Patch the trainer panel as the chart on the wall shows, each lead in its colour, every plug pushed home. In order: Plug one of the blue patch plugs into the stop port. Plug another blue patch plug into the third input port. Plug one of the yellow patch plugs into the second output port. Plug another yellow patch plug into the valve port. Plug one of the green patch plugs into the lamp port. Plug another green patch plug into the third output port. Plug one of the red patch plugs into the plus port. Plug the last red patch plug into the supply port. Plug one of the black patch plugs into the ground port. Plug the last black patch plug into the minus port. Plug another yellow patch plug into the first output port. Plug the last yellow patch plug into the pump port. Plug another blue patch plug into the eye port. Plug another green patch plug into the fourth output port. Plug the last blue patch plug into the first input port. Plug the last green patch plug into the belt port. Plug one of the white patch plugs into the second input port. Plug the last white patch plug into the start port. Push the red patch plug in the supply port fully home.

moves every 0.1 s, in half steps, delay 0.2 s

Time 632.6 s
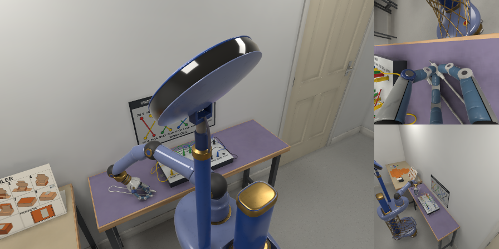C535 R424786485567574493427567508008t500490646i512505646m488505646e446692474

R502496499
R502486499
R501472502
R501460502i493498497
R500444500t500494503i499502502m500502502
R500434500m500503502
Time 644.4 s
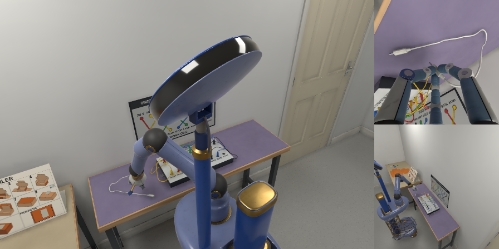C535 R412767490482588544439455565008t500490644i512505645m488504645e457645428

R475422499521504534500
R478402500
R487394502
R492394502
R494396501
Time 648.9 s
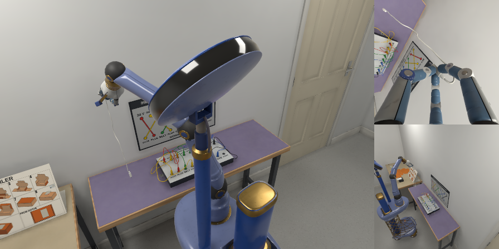C535 R405625488461571559460429559008t500490644i512504645m488504646e492625425

hold
hold
hold
hold
hold
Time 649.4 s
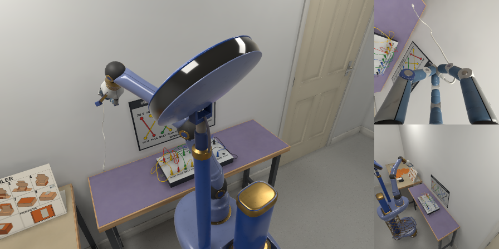C535 R405625488461571559460429559008t500490644i512504645m488504646e492625425

hold
hold
hold
Rm507499497
hold
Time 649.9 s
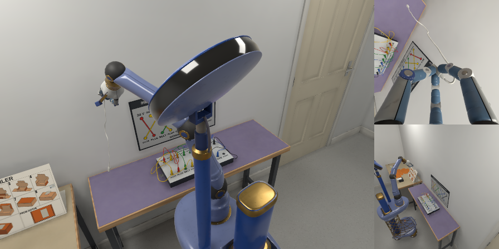C535 R405625488461571559460429559008t500490644i512504645m488504646e492625425

hold
hold
hold
hold
hold
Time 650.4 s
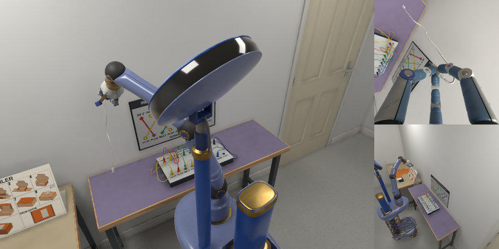C535 R405625488461571559460429559008t500490644i512504645m488504646e492625425

hold
hold
hold
hold
hold
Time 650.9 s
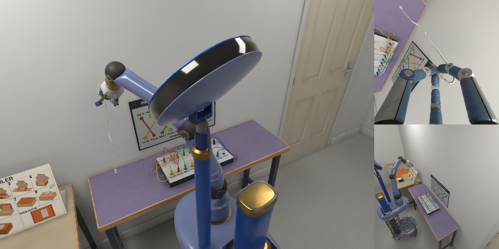C535 R405625488461571559460429559008t500490644i512504645m488504646e492625425

hold
hold
hold
hold
hold
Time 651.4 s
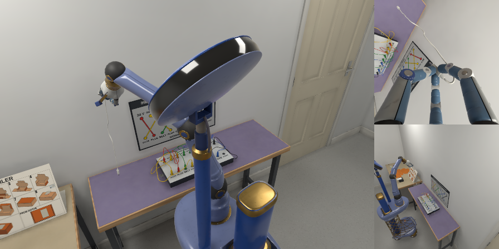C535 R405625488461571559460429559008t500490644i512504645m488504646e492625425

hold
hold
B503501500
B510503500
B520505500
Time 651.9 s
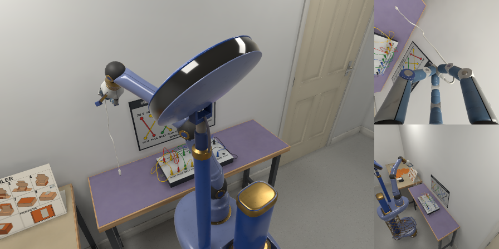C535 R405625488461571559460429559008t500490644i512504645m488504646e492625425

B530506499
B536507499
B539508500
B537508500
B532507499
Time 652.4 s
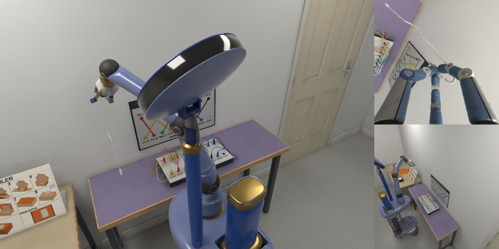C535 R397625497461571559461429559008t500490644i512504645m488504646e484625433

B523505499
B512503500
hold
hold
hold
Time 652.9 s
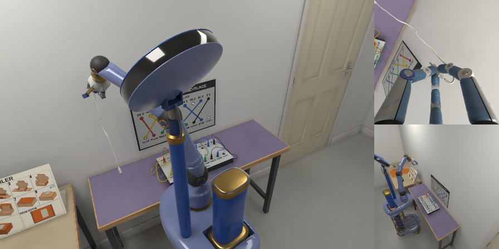C535 R386625507462571559461430559008t500490644i512504645m488504646e473625443

hold
hold
hold
hold
hold
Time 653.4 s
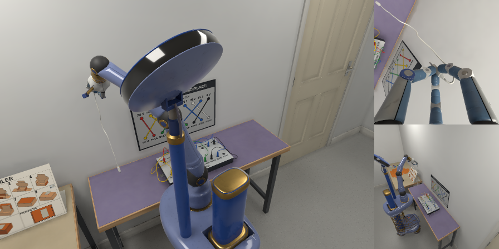C535 R386625507461571559461429559008t500490644i512504645m488504646e473625443

hold
hold
B500499500
B499495500
B497490500
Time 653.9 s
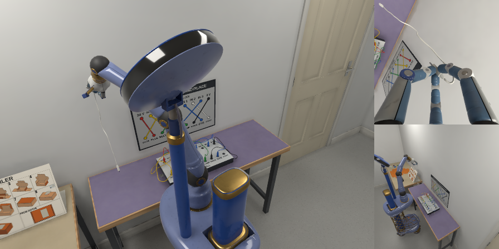C535 R387625506461571559461429559008t500490644i512504645m488504646e473625443

Rm507498497 B495485500
B494480500
B492476501
B491472501
B490467500
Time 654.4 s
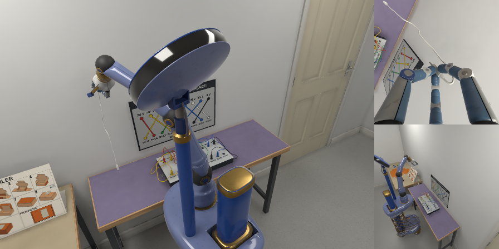C535 R392625508462571559461429559008t500490644i512504645m488504645e479625445

B489463500
Rm508499497 B487460500
B486456501
B486453501
B485451501
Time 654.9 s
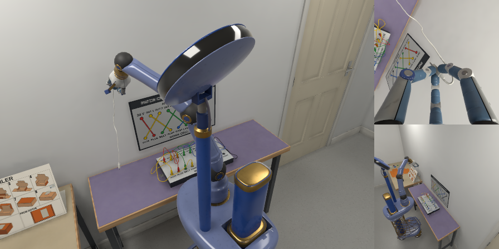C535 R410625514461571559460429559008t500490644i512504645m488503646e497625450

B484449500
B483447500
B483446501
B483445501
B483445501
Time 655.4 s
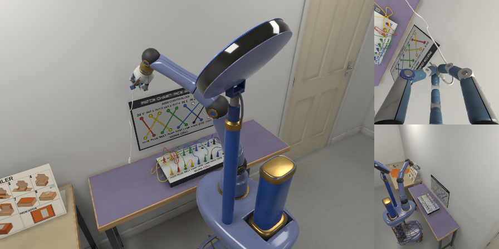C535 R436625521461571559460429559008t500490644i512504645m488504646e523625458

B482445501
B483445501
B483446500
B484448500
B484450501
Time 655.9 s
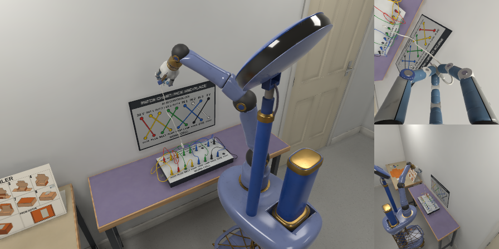C535 R465625529461571559460429559008t500490644i512504645m488504646e552625467

B485451501
B486454500
B487457500
B488461501
B489465501
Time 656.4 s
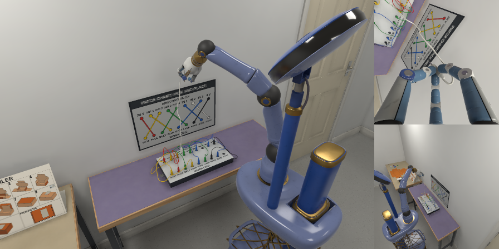C535 R489625536461571559460429558008t500490644i512504645m488504646e578625475

B490468500
B491472500
Ri493499498 B492477501
B494482500
B496486500
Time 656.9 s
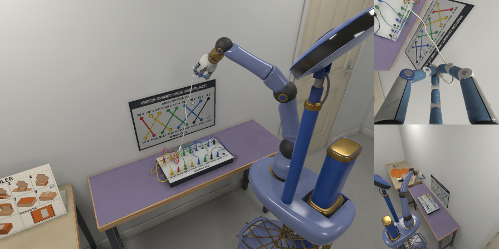C535 R509625543461571559460429558008t500490644i512504645m488504646e597625480

Ri493498497m507499497 B498491500
hold
hold
hold
hold
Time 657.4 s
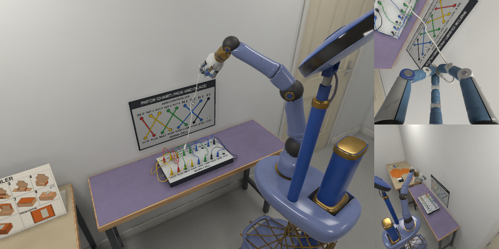C535 R516625545461571559460429558008t500490644i512504646m488504646e603625482

hold
hold
hold
hold
hold
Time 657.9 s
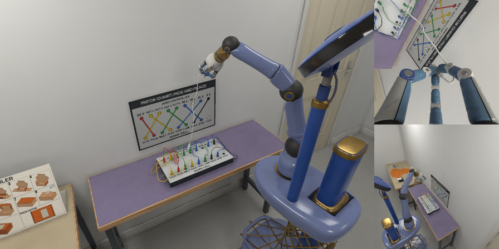C535 R515625545461571559460429558008t500490644i512504646m488504646e603625482

R550498529500492500500
R600498557500484500500
R631500573498480501500
R624500572500480500500
R617502569499480498500
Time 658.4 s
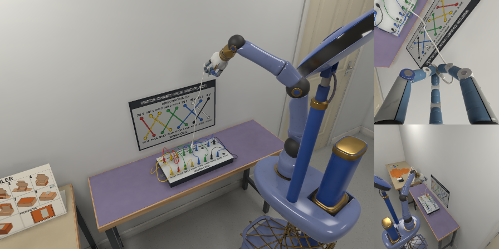C535 R525625550458571557457429556008t500490644i512504646m488504646e615623487

R622502569499480498500e603522554
R624516570499480498500e603532554
R621536571499480498500e604542551
R620562570499480498500e607552545
R622584569499480498500e610564541
